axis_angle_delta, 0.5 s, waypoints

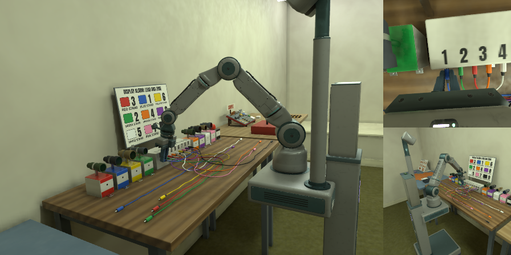R 619 193 53, 25 1 -97, 4 -100 0, 11. Base. Camera -228 1177 440, 55 -81 -18, -83 -55 -5

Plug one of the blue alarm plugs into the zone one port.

position: 1.4 0.1 0.0; rotation: 0.23 -0.97 0.12 0.4; gripper: 0.0
base: 0.0 0.0 0.0
